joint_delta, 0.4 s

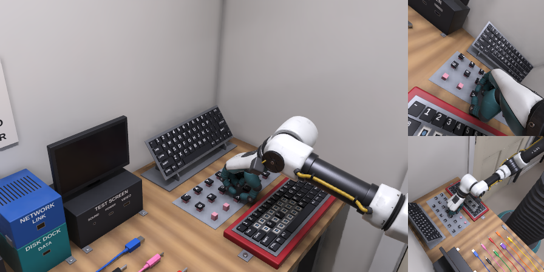R joints 11 26 90 22 -62 6, 503 -403 811, 0 0 -100, 100 -10 0, 4, tips 17 32 107, 18 59 109, 7 43 74, -10 40 66, -21 39 59. Torso joints 377. Base. Camera 202 226 1360, 47 -73 -49, -82 -56 5

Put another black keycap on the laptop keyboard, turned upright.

R497500523476478542496t501504498i501496497m500500495r500500495l500500497 B500500500
